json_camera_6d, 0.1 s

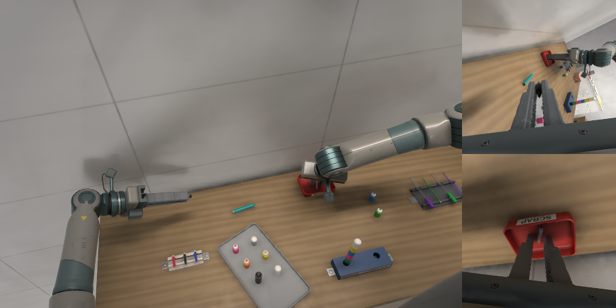R 296 94 1111, 12 29 95, -98 -12 16, 19. L -141 126 951, 89 -3 45, 40 -43 -81, 11. Base. Camera 928, -4 -66 -75
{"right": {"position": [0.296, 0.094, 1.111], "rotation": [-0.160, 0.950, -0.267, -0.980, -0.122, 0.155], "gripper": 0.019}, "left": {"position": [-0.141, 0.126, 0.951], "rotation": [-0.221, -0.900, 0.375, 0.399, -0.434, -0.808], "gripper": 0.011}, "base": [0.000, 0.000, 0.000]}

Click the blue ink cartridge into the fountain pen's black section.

{"right": {"position": [0.295, 0.091, 1.106], "rotation": [-0.160, 0.951, -0.266, -0.980, -0.122, 0.155], "gripper": 0.019}, "left": {"position": [-0.141, 0.126, 0.950], "rotation": [-0.221, -0.900, 0.375, 0.398, -0.434, -0.808], "gripper": 0.000}, "base": [0.000, 0.000, 0.000]}
